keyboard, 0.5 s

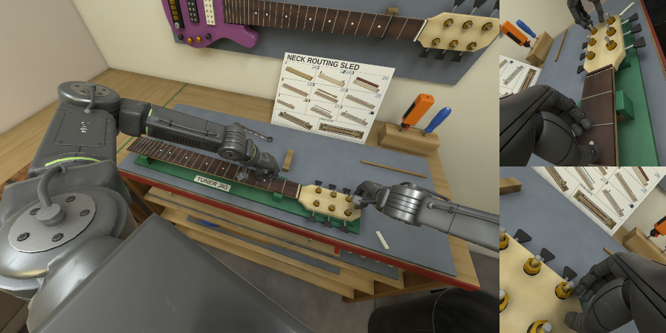R 328 541 286, -6 100 2, 33 0 94, 21, tips 13 23 105, 18 56 105, 4 56 105, -10 57 102, -23 58 92. L 53 534 364, 0 100 0, -97 0 -24, 20, tips 13 -23 105, 18 -55 105, 3 -56 105, -11 -56 102, -23 -58 92. Base. Head 33 52. Camera 616, 0 79 61, 100 0 0

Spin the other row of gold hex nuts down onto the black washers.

R> r53 x1
